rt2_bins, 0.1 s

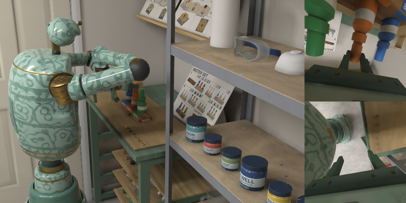R 265 -71 234, 1 -2 -100, 100 2 1, 74. L 515 228 181, 90 36 -26, -38 93 -1, 29. Base. Camera -136 -1805 873, 33 88 -35, 94 -35 0

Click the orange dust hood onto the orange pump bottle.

0 128 128 128 128 128 128 83 128 128 133 128 127 128 205 128 128 128
